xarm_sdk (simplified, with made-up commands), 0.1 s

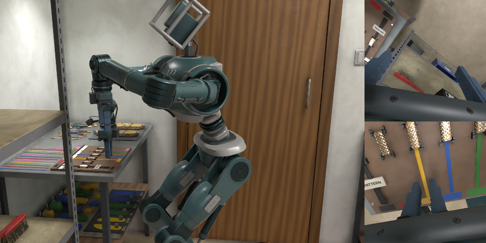R 357 -77 35, 0 0 -100, -45 -89 0, 15. L 401 162 231, 0 0 -100, 0 100 0, 110. Base. Camera 582 1465 582, -33 -91 -26, -94 34 0
right.set_servo_cartesian([357.3, -77.1, 35.3, -179.9, -0.2, -26.7])
right.set_gripper_position(119)
left.set_servo_cartesian([401.2, 161.7, 230.7, -180.0, 0.0, 180.0])
left.set_gripper_position(850)
base.move(0.0, 0.0, 0.0)

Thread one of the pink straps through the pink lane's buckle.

right.set_servo_cartesian([366.3, -92.7, 48.3, -179.9, -0.2, -26.7])
base.move(0.1, 0.1, 0.0)
